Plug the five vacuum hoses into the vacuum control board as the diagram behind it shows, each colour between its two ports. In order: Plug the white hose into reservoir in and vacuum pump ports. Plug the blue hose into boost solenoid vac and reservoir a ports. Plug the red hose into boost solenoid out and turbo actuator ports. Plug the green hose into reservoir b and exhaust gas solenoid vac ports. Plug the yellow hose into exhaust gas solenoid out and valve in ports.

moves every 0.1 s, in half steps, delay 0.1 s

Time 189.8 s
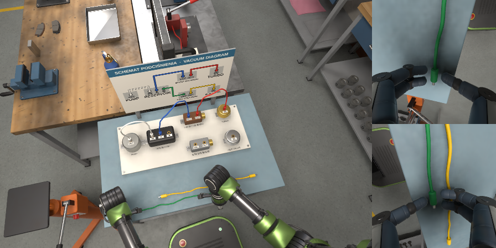C566 R537766285504598521479480596023t500480629i512520631m488520631e592693230 L435767262489598514520516403024t500521629i512481630m488480630e484694198

R499506497
Rt500499501 Lt500500501
R500502500t500498501
hold
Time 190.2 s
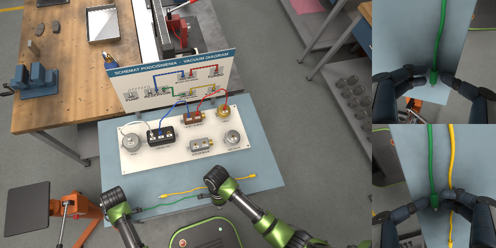C566 R537767284504598521479481596022t500481628i512520631m488520631e591693230 L436768262488598513521515403022t500519628i512481630m488480630e483693199

Lt500501502
R500502500500500500500t500503501i500494499m500495500 Lt500497501i500505500m500505500
hold
Rt500504501m500495500 Lt500496501m500505500
Rt500504501i500495500m500495500 Lt500496501i500505500m500505500
Rt500504501i500495500m500495500 Lt500496501i500505500m500505500
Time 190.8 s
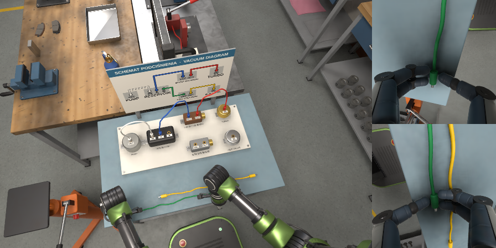C566 R537768284504598520479481596014t500484629i512515630m488515631e591693230 L436768262489598513521515403014t500516628i512485630m488485630e483694199

Rt500504501i500495500m500495500 Lt500496501m500505500
Rt500503498i500497498m500497498 Lt500497498i500503498m500503498
Rt500512491i500490494m500490493 Lt500488491i500509494m500510494
Rt500520483i500484489m500484489 Lt500481483i500516489m500516489
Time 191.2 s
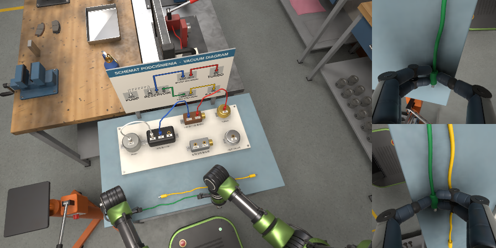C566 R537767284504598520479481596008t500487630i512512631m488512631e591693230 L436768262488598513521516403008t500513629i512488631m488488631e483694199

Rt500521482i500482488m500483488 Lt500480483i500518489m500517489
Rt500519485i500481488m500482488 Lt500481486m500518489
Rt500518486 Lt500482487
Rt500516489i500484490m500484490
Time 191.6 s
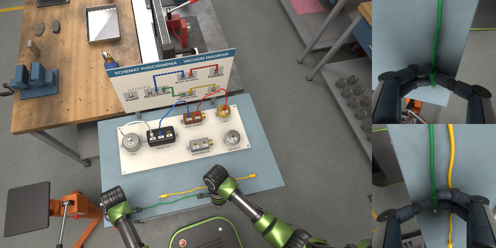C566 R537768285504598520479481596004t500491625i512512630m488512630e591693230 L436768262488598513521516403004t500509625i512488630m488488630e483694199

Rt500514491i500485491m500485491
Rt500512492i500486492m500486492
hold
Rt500513492
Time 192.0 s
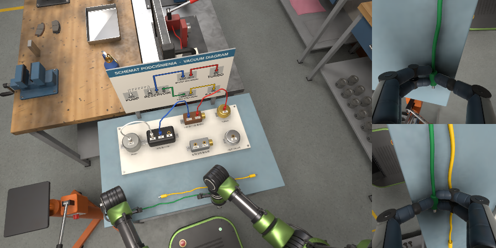C566 R537768285504598521479481596004t500491626i512512631m488512630e591693230 L436768262488598514521516403004t500509625i512488630m488488630e483694199

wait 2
R509490496511498509500 L506486510514496496500
R518480497522496518500 L512474528529494494500
R535468504531496527500 L525458552544490491500
R547460515537496533500 L538448573553488489500
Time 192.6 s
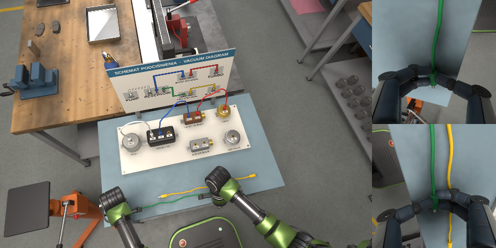C566 R538767285501597525479476595004t500491626i512512631m488512630e594693227 L436767264490598519522521405004t500509625i512488630m488488630e484694198

R555454532537496535500 L552442590554488487500
R558452543535496536500t500515490i500485491m500485491 L557440605552486486500
R557452554532498537500t500517488i500483489m500483489 L561442614550486485500
R552454558529500538500t500519486i500481488m500481488 L559444617549484482500
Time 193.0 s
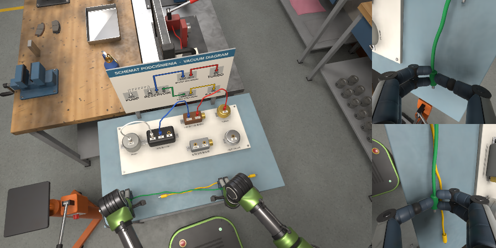C566 R545760289482589542484455588004t500491626i512512631m488512630e604690213 L443758277493589545530545416004t500509625i512488630m488488630e486693194

R545456563526502538500 L558446619548482481500
R537456563526502538500 L556446618546482480500
R527456564523504541500 L554444622546480480500
R518456564520506542500 L550444621545478482500
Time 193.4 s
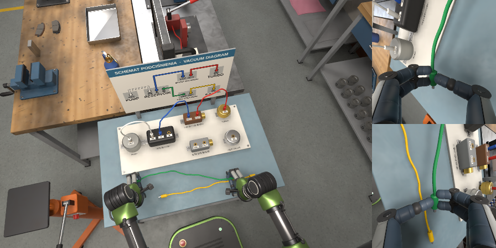C566 R552753299464576554495440580004t500491626i512512631m488512631e599688202 L452749297495575566543561433004t500509625i512488630m488488630e486693195

R509458561516506540500 L545450614535468499500
R500462556515506539500t500517488i500483489m500483489 L542456603524456519500
R492466551511506537500t500514491i500485491m500485491 L540460595521446528500
R485468549508506537500t500513492i500486492m500486492 L538460589525440528500
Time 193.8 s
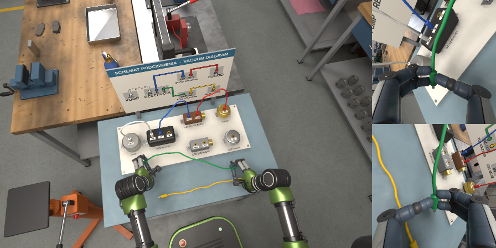C566 R554746310451561562512434574004t500491626i512512631m488512631e591688203 L459741316485561578553571454004t500509625i512488630m488488630e484694198

R478470545507508536500 L535462583534440525500
R472472544506508538500 L534464580541442517500
R464474542503508539500 L531470574549446512500
R460476541500508539500 L531472571554450503500
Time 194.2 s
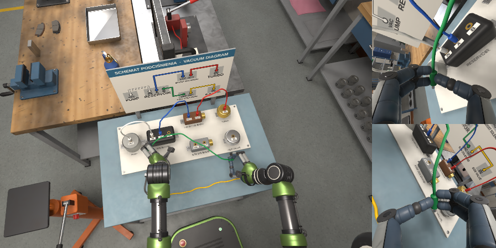C566 R550741318442547567528435570004t500491626i512512631m488512631e589690207 L464735330451545575552584484004t500509625i512488630m488488630e484693205

R455478538500508539500 L530478564559458497500
R448482537498508540500 L530480559563466490500
R443486534495508541500 L530486552566476483500
R440488532492508542500 L530490548566486474500
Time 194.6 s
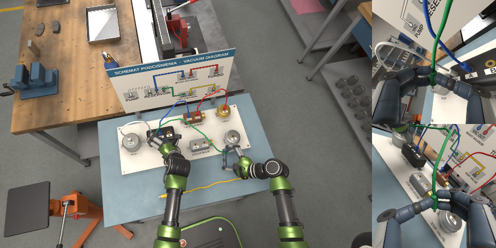C566 R543737325437534570545443569004t500491626i512512631m488512631e589691213 L468731341431522569551583524004t500509625i512488630m488488630e486692213

R438492531492508542500t500515489i500484490m500484490 L533496540564500465500
R436496530490508541500t500517487i500482488m500483489 L534500533561512459500
R435500529488508541500t500519485i500481487m500481487 L538506522552524454500
R434504526486508540500 L538512515544532452500
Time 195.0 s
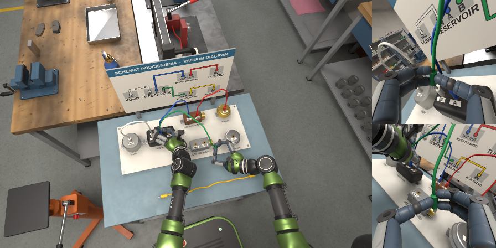C566 R533735330434522571560458568004t500491626i512512631m488512631e590693220 L473729349430508571561559553004t500509625i512488630m488488630e487692217

R435510525485508542500 L541520505538538450500
R437514521484506539500 L542524499534540450500
R446518517484506535500 L541524494528538456500
R455516513486504529500t500518487i500482488m500482488 L536522491521534464500
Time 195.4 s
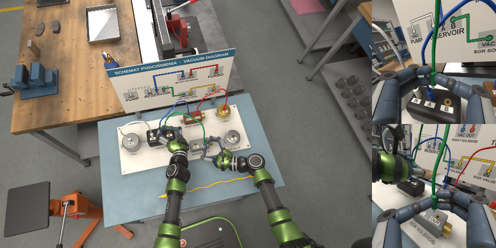C566 R523737335433513573570479568004t500491626i512512631m488512631e590693228 L479732351447507584583527549004t500509625i512488630m488488630e485692215

R473510507t500515490i500485490m500485491 L524514491513524478500
Rt500513492i500486492m500486492
R496500500498500503500
hold
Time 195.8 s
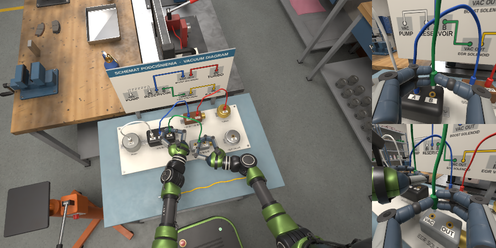C566 R517739337433509574573492568004t500491626i512512631m488512631e588694233 L484735350461507592592509538004t500509625i512488630m488488630e485692214

hold
hold
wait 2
L498498499
hold
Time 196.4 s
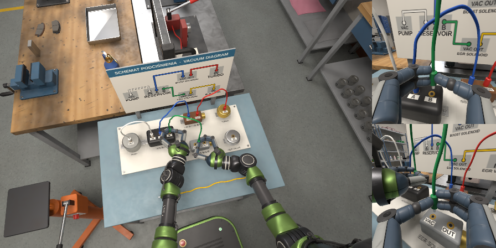C566 R517739337433509574573493568004t500491626i512512631m488512631e588694234 L484735350462507592592509537004t500509625i512488630m488488630e485692214

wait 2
R490514501503500499500 L494512506
R483528506 L489526512501500498500
R480534507 L488532514
R484530507501500498500 L490528510
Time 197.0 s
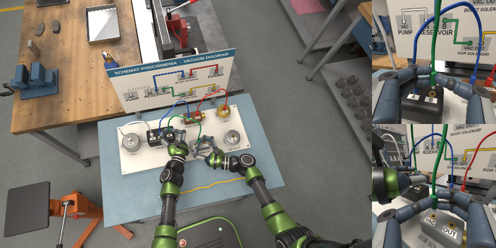C566 R516740337433508574573492568004t500491626i512512631m488512631e588693235 L484736351462507592592509537004t500509625i512488630m488488630e485692216

R491520504 L493520505
hold
hold
hold
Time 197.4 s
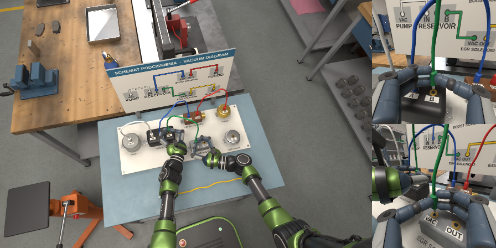C566 R514745339433508574573492568004t500491626i512512631m488512631e587693239 L482741353462507592592508537004t500509625i512488630m488488630e484691220

hold
hold
R501506498 L502506497501500503500
R502512497 L503510495
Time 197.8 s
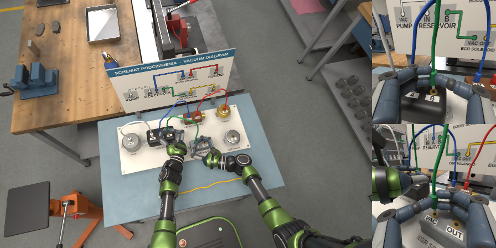C566 R514745339433508574573491568004t500491626i512512631m488512631e587693239 L482741353462507592592508537004t500509625i512488630m488488630e484691220

R501514498 L503514495501500503500
R498512499 L501512498501500503500
R497510501 L501510503
R497510501 L499510502
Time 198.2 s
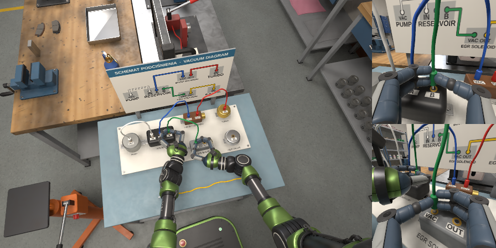C566 R514747339433508574573491568004t500491626i512512631m488512631e586693240 L482743352462506592592509537004t500509625i512488630m488488630e485691222

R498512499 L500510500
R499512497 L499512497
Rt500515489i500484489m500484490
Rt500517487i500482488m500482488 L499508497
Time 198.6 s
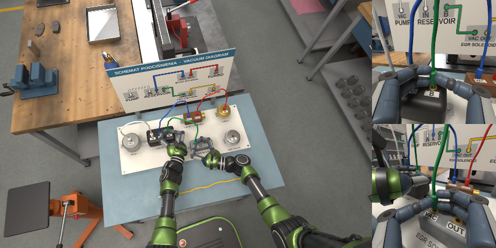C566 R513748339433508574573491568004t500491626i512512631m488512631e586693242 L482744353462505592592510537004t500509625i512488630m488488630e485690224

R501506498t500519485i500481487m500481487
hold
hold
hold
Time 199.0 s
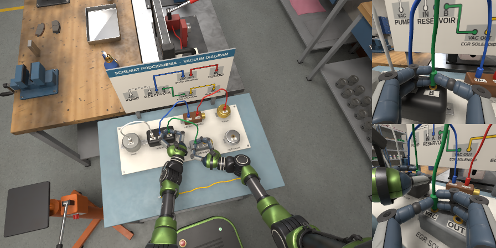C566 R513749339433508574573491568004t500491626i512512631m488512631e585693242 L482744353462505592592510537004t500509625i512488630m488488630e485690225

R501510498 L500510496
R501514498 L500514496
R501518498 L499518497
R501522498 L499520497
R501524498 L499522497
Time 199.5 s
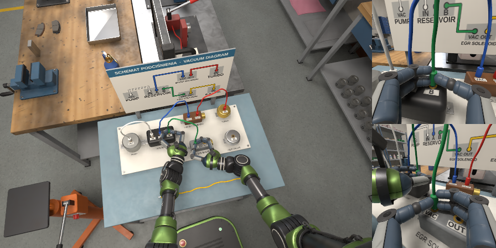C566 R513749339433508574573491568004t500491626i512512631m488512631e585693243 L482745353462505592592510537004t500509625i512488631m488488630e485689226

R501524498 L499524497
R501518498
hold
hold
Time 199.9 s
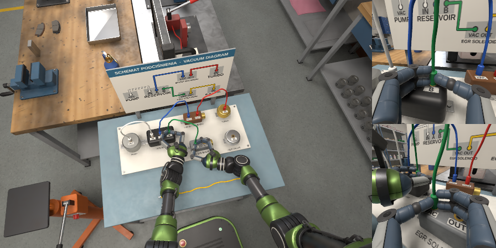C566 R513750339433507574573491568004t500491626i512512631m488512631e585693245 L482746353462505592592510537004t500509625i512488631m488488630e485689228

hold
R501508498t500516488i500483489m500483489 L499506497500500500500t500484488i500517489m500517489
R501502498500500500500t500506496i500492494m500492494 L501500498t500494496i500508494m500508494
R501498498t500494502i500503498m500503498 L501498498502500501500t500507503i500497499m500497499
R502498497t500489504i500508500m500508500 L502498497t500512504i500493500m500493500
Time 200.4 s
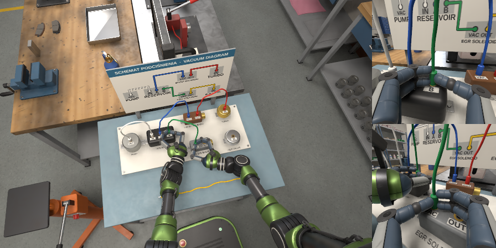C566 R513750339433508574573491568004t500491626i512512631m488512631e585693244 L482746353462505593592510537004t500509625i512488631m488488630e485689227

R507494488t500487504i500508500m500509500 L505494487t500513504i500492500m500493500
R518488478t500490503i500507500m500508501 L511488474t500509503i500493501m500493501
R536476458t500497501i500502500m500504501 L521476448t500503501i500497500
R549466443t500501500m500500501 L528466431t500499500i500501500m500499500
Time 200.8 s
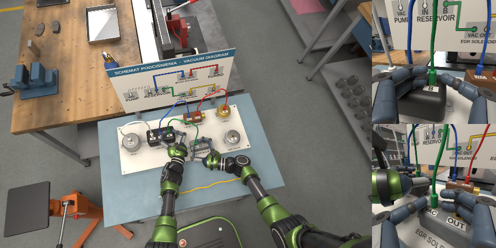C566 R514750338433508574573491568024t500479630i512520630m488520630e586693242 L483746352462504593592510537024t500521629i512480631m488480630e485690224

R542470451 L524468438i500501500m500501500
Rm500498500 Li500501500m500502500
R509492489
hold
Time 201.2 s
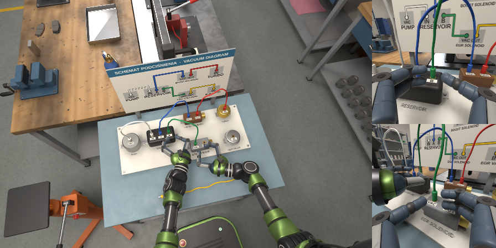C566 R521745330433508574573491568024t500479630i512520630m488520631e589694231 L487741343462504593592510537024t500521629i512480631m488480631e485693211

hold
hold
hold
L501498494
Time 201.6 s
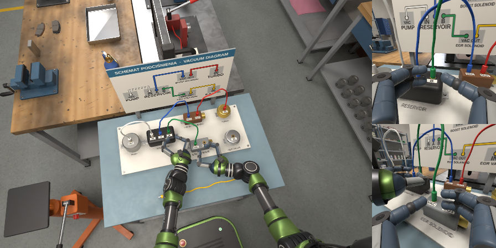C566 R521745331433508574573491568023t500479630i512520630m488520631e589693230 L487742343462504593592510537023t500521629i512480631m488481631e485693211

R500498496 L502498492
R500498496
hold
hold
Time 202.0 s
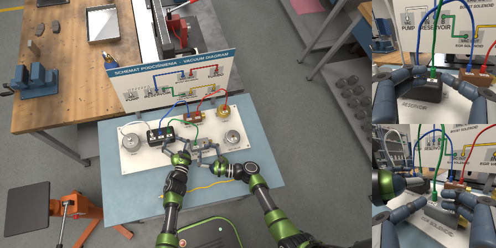C566 R521745330433507574573491568023t500479630i512520630m488520631e589693230 L487741342462504593592510537023t500521629i512480631m488481631e485693210

hold
hold
R499490497e499492502 L501490498e501492503
R498474499e499476502 L501474498e501476503
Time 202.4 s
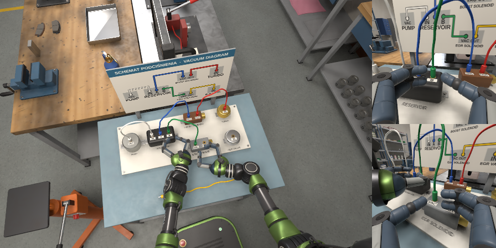C566 R521745330433508574573491568023t500479630i512520630m488520631e589693230 L487741342462504593592510537023t500521629i512480631m488481631e485693210

R500460500e499460502 L501460498e501460503
R501454498e499454502 L499454497e501454503
R501462498e499462502 L499464497e501462503
hold
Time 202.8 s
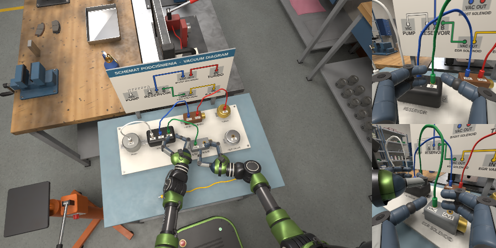C566 R521739330433507574573491568023t500479630i512520630m488520631e589689230 L487736342462504593592510537023t500521629i512480631m488481631e485688210

hold
hold
hold
R517504487508498486500 L500502479489494519500
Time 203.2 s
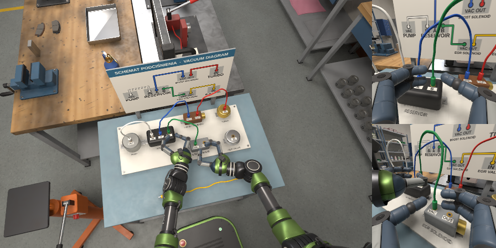C566 R521738330433508574573491568023t500479630i512520630m488520631e589686230 L487734342462504593592510537023t500521629i512480631m488481631e485685211

R535508476514496471500 L501508462479490536500
R550512469519494460500 L502514445470488552500
R556512468519494455500 L502516441466490559500
R556512470517492454500 L499516442463492560500
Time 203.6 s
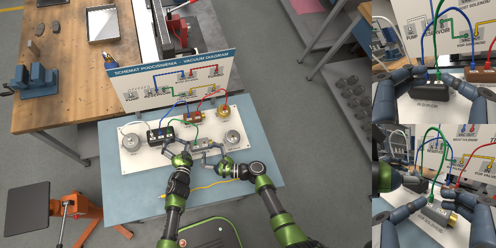C566 R526739327432512573569476568023t500479630i512520630m488520631e590686225 L487736337457506590586531539023t500520629i512480631m488481631e485686205

R555514472515492453500 L498516443460494560500
R555514472514492452500 L496518442458498557500
R557514473512492451500 L494518443455500555500
R557514473510492450500 L492518442450506550500
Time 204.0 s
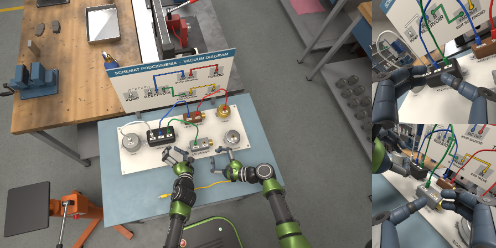C566 R535742322434523571557454568023t500479630i512520630m488520631e590685218 L486739328452510587569565531023t500520629i512480631m488481631e484686198

R559514474506492450500 L493516440446510545500
R559514474504492449500 L491516439444518537500
R561514475501492447500 L490518441441522530500
R562514476498492448500 L487518442440528523500
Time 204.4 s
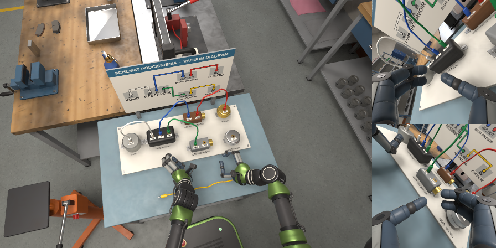C566 R545745318439538569538438568023t500479630i512520630m488520631e590683211 L485742318453524585551586504023t500520629i512480631m488481631e482686192

R563516479493492448500 L486520441438532515500
R563516479491492448500 L484520440440538504500
R563516479486494448500 L482520439441540494500
R563518479483494449500 L482522439446542482500
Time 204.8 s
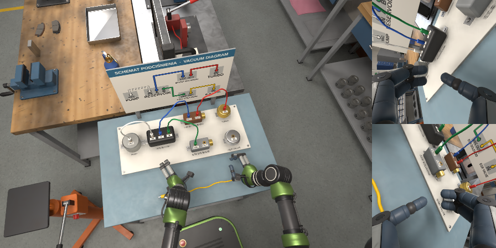C566 R555748315449557564515432572023t500479630i512520630m488519631e590683208 L483746309466548580541585467023t500520629i512480631m488481631e482685187

R563518479481496450500 L481522441450540475500
R567520481476498449500 L481522438449536480500
R569522480472498449500 L481524438448530490500
R572526479466500448500 L480528435442526504500
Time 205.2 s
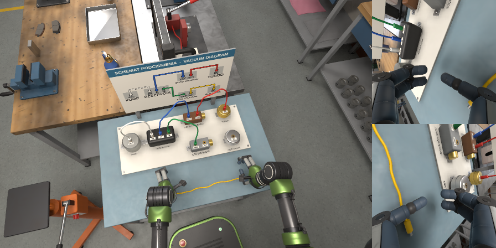C566 R566751311466576556495439579023t500479630i512520630m488519631e590683209 L480750299489573568538566436023t500520629i512480631m488481631e484685187

R576528477463502448500 L479532432437522512500
R573528478459504451500 L479532432437516517500
R569528477460506458500 L480532435441514519500
R557522482464506466500 L483528446450510515500
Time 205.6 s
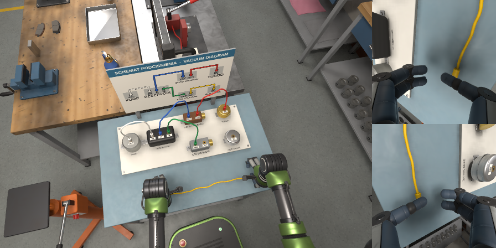C566 R578756307490591539482460590023t500479630i512520630m488519631e590684215 L477756288492590542526543413023t500520629i512480631m488481631e484686193

R544518484471506474500 L487522458461506512500
R528510488481504485500 L493512473474502508500
hold
L499502495495500501500
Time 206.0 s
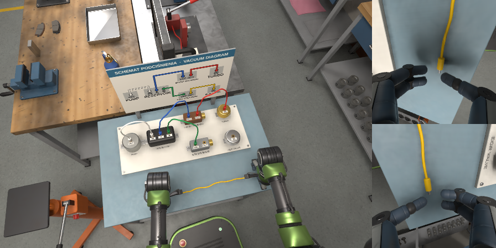C566 R585759305503597525480476595023t500479630i512520630m488519631e590685223 L476759281487596523521525405023t500520629i512480631m488481631e484686199

L499500497
L499500497
hold
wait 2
R499502502 L500500500
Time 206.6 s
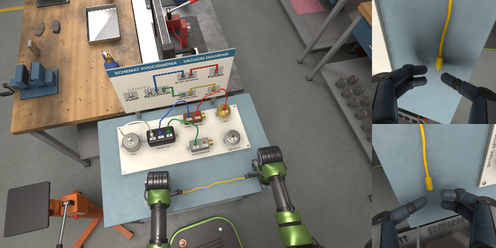C566 R586759305504597524480477595023t500479630i512520630m488519631e590686224 L475759280487597522521524405023t500520629i512480631m488481631e484686200

L499500502
hold
hold
hold
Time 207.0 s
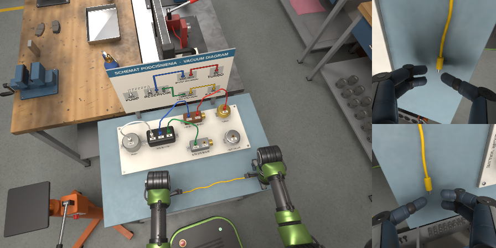C566 R586760305504597524480477595023t500479630i512520630m488519631e590686224 L475760281487597522521524405023t500520629i512480631m488481631e484686201

hold
R484514491494500499500 L511516497494500499500
R471528486490498497500 L523532497489500498500
R467538485488498497500 L524540498488500497500
R476536490 L518538497489500498500
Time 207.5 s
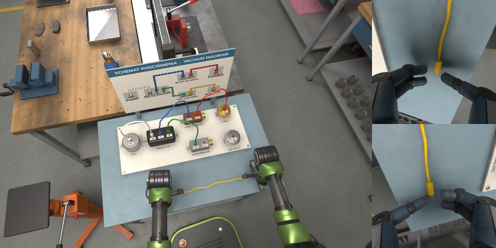C566 R583762304505598521480481596023t500479630i512520630m488519631e590686226 L477763281487597518521521404023t500520629i512480631m488481631e484686202

R487530495494498499500 L510530499
R494522494 L506524497496500500500
hold
hold
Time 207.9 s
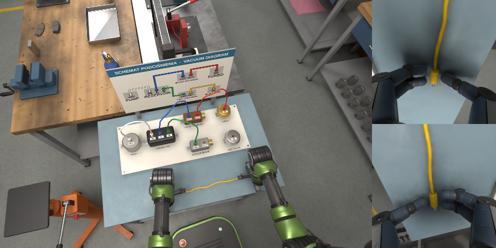C566 R581767303506598517479484596023t500480629i512520630m488519631e589686229 L479768281488598514521516404022t500520629i512480631m488481631e484686206

Lt500502501
Rt500498501 L500504500
R500502500 Lt500503502
Lt500503503
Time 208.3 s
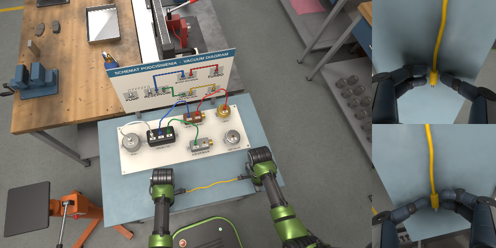C566 R581768303506598517478484596022t500481629i512520630m488519631e589686229 L479768280488598514521516403021t500519628i512480631m488481631e484686207

Rt500503501i500495500m500495500 Lt500498502i500505500m500505500
R498502499 Lt500497502
Rt500504501i500495500m500495500 Lt500497501i500505500m500505500
Rt500504501i500495500m500495500 Lt500497501i500505500m500505500
Rt500504501i500495500m500495500 Lt500497501i500505500m500505500
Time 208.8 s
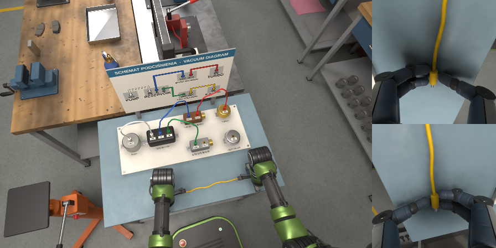C566 R581768303506598517478485596014t500484629i512515630m488515631e589686229 L479768280488598514521516403014t500515628i512485631m488485631e484686207

Rt500504501i500495500m500495500 Lt500497501i500505500m500505500
Rt500503498i500497498m500496497 Lt500498499i500503498m500503498
Rt500512491i500490494m500490493 L499504497500500500500t500489493i500510494m500510494
R500500500t500520483i500484489m500483488 Lt500481485i500516489m500516489
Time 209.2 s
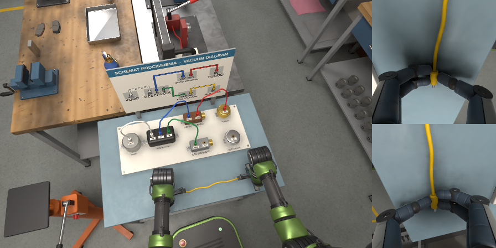C566 R581768303506598517478484596008t500487629i512512631m488512632e589686229 L479768280488598514521516403008t500513629i512488631m488488631e484686207

Rt500521482i500483488m500482488 Lt500480483i500517488m500518488
Rt500516488i500484490m500484490 Lt500481485i500518489m500518489
Rt500512493i500487493m500486493 Lt500485490i500516490m500516490
Lt500488494i500513493m500513493
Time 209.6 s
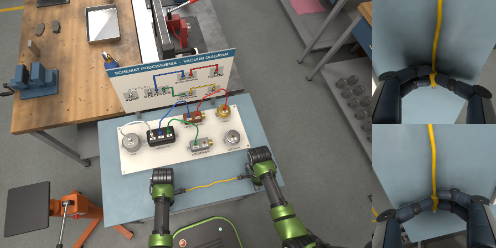C566 R580768303506598517478484596004t500491625i512512630m488512630e589686229 L479768281488598513521516403004t500509625i512488630m488489630e484686207

hold
Lt500488493
Lt500486491i500515491m500515491
Lt500484488i500517489m500517489
Lt500482486i500519488m500519488
